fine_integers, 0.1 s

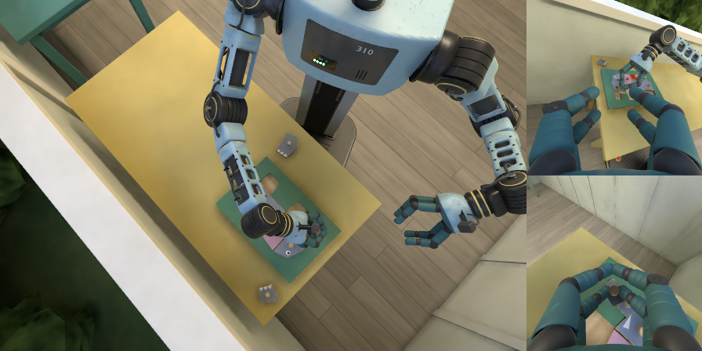R 477 117 101, -21 70 -69, 96 29 0, 0, tips 19 -7 128, 19 4 127, -19 12 130, -19 -12 130. L 406 281 248, 56 -64 -52, -58 -76 30, 38, tips 19 27 131, 19 -27 131, -19 -27 131, -19 27 131. Base. Camera 571 0 976, -20 -9 -97, -38 92 -1
47716,11736,10111,-14413,-19362,-6187,0,1857,-680,12762,1857,384,12689,-1857,1164,13027,-1857,-1182,13005,40552,28085,24805,22746,-5639,10784,3802,1857,2697,13122,1857,-2725,13122,-1857,-2725,13122,-1857,2723,13122,0,0,0

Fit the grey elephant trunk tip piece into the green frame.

46914,12551,7834,-13283,-20014,-5783,0,1857,303,12277,1857,-1108,11800,-1857,-1332,11631,-1857,1299,11617,40544,28067,24813,22728,-5655,10778,3763,1857,2690,13126,1857,-2715,13128,-1857,-2715,13128,-1857,2713,13128,7,-9,1
